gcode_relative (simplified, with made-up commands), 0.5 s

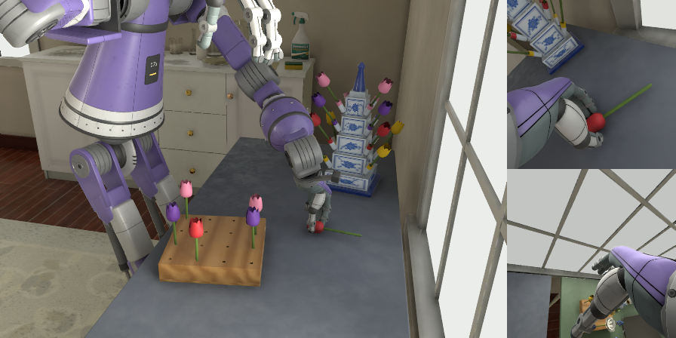R 538 -430 526, 0 0 -100, 97 -26 0, 96, tips 15 -12 123, 21 106 124, 4 106 125, -13 107 122. L 488 42 20, 0 -17 -99, -1 -99 17, 37, tips 15 -21 124, 24 -72 125, 6 -73 125, -10 -41 66. Base. Camera 836 -944 622, -43 81 -40, 88 47 1

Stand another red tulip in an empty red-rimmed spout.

T2 G91 G1 X-0.1 Y0.2 Z-0.5 A0.0 B0.0 C0.0 S28.8
T2 M100 (thumb) -0.1 -2.5 0.0
T2 M100 (index) 0.0 0.4 1.0
T2 M100 (middle) 0.0 1.1 0.0
